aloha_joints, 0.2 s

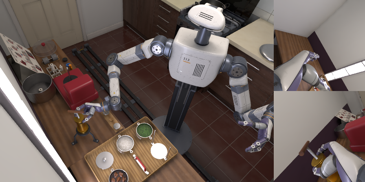R joints 9 56 -29 105 -30 -81 172, 564 -515 232, 93 -26 -24, -25 -96 7, 45, tips 14 16 124, 23 69 124, 6 82 126, -10 43 56, -22 42 51. L joints 11 27 38 134 71 -84 81, 464 306 461, 45 -88 -13, -86 -47 21, 96, tips 15 12 123, 21 -106 124, 4 -106 125, -13 -107 122, -28 -104 102. Torso joints 845. Base. Camera 1045 -8 1270, -60 -21 -77, -37 93 4
[0.195, 0.475, 0.663, 2.341, 1.240, -1.461, 1.421, 1.00, 0.015, 0.012, 0.123, 0.021, -0.106, 0.124, 0.004, -0.106, 0.125, -0.013, -0.107, 0.122, -0.028, -0.104, 0.102, 0.156, 0.971, -0.498, 1.836, -0.517, -1.415, 3.011, 0.47, 0.014, 0.016, 0.124, 0.023, 0.069, 0.124, 0.006, 0.082, 0.126, -0.010, 0.043, 0.056, -0.022, 0.042, 0.051, 0.845, 0.000, 0.000, 0.000]

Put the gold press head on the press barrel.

[0.195, 0.475, 0.664, 2.340, 1.241, -1.461, 1.420, 1.00, 0.015, 0.012, 0.123, 0.021, -0.106, 0.124, 0.004, -0.106, 0.125, -0.013, -0.107, 0.122, -0.028, -0.104, 0.102, 0.088, 0.875, -0.416, 1.790, -0.711, -1.360, 3.016, 0.31, 0.015, 0.040, 0.119, 0.023, 0.068, 0.125, 0.006, 0.060, 0.120, -0.010, 0.043, 0.056, -0.021, 0.042, 0.051, 0.845, 0.000, 0.000, 0.000]
